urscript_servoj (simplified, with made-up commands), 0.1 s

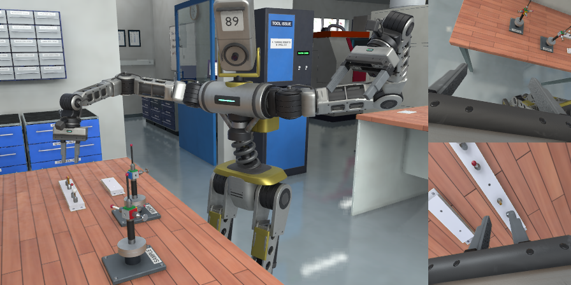R joints 109 59 -119 79 -80 73 -34, 517 -408 123, 13 0 -99, 77 -63 10, 32. L joints 82 122 -41 101 -50 95 -23, 239 491 400, 61 -29 -74, -37 -93 6, 110. Torso joints 474. Base. Camera 1138 839 486, -73 -64 -23, -66 75 -1
right: servoj([1.9061, 1.0355, -2.0693, 1.3781, -1.3996, 1.2777, -0.5977])
right: rq_move(181)
left: servoj([1.4299, 2.1280, -0.7091, 1.7578, -0.8655, 1.6527, -0.4094])
left: rq_move(0)
set_torso([0.474])
set_base([0.000, 0.000, 0.0000])

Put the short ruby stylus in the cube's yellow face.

right: servoj([1.8007, 0.9724, -2.0607, 1.1556, -1.3317, 1.3354, -1.0077])
set_base([0.000, 0.000, 0.0003])
